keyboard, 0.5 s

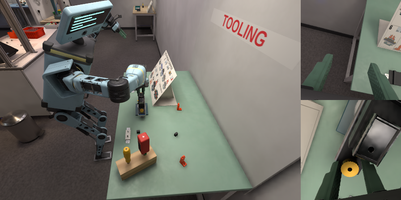R -61 658 815, 0 100 0, -73 0 -68, 32. L -226 403 1331, 65 76 6, 9 0 -100, 58. Base. Camera 1590, 1 66 75, 100 -1 0

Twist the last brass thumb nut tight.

R> r1 q57
